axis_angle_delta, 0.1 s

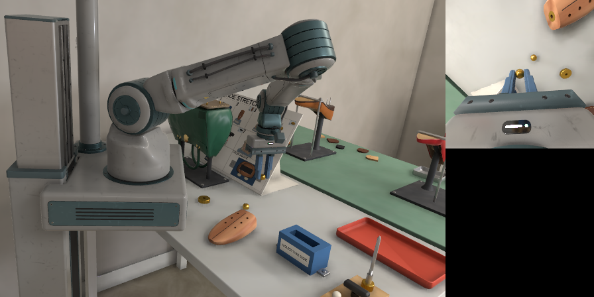R 418 182 108, 1 0 -100, -98 -21 0, 18. Base. Camera 104 -886 555, 16 93 -32, 99 -14 9

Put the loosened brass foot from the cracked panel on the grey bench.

position: 1.3 -2.4 -5.1; rotation: 0.00 0.00 -1.00 19.7; gripper: 0.0
base: 0.0 0.0 0.0
